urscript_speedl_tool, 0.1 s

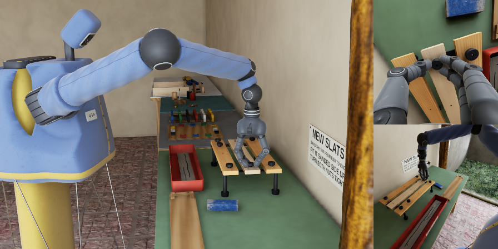R 236 511 1533, 0 100 1, -95 0 31, 16, tips 0 -20 176, 15 18 178, -15 18 178. Base. Camera 650, -1 23 97, 100 3 0

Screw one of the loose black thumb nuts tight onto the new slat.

speedl(in_tool([0.006, 0.002, 0.001, -0.03, 0.01, 1.68]), a=5)
rq_move(253)
set_thumb([0.000, 0.000, 0.000])
set_index([0.000, 0.000, 0.000])
set_middle([0.000, 0.000, 0.000])
set_base([0.000, 0.000, 0.00])
